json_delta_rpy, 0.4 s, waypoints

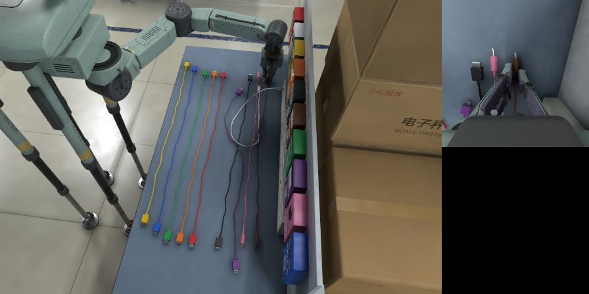R 753 314 20, 0 14 -99, 100 2 0, 11. Base. Camera 693 -717 975, -8 56 -82, 99 14 0

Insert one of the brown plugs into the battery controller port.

{"arm": {"position": {"x": -14.9, "y": -3.5, "z": 25.2}, "rotation": {"roll": -0.3, "pitch": -0.2, "yaw": -0.4}, "grip": 0.00}, "base": {"forward": -0.3, "left": -0.2, "turn_left": 0.0}}
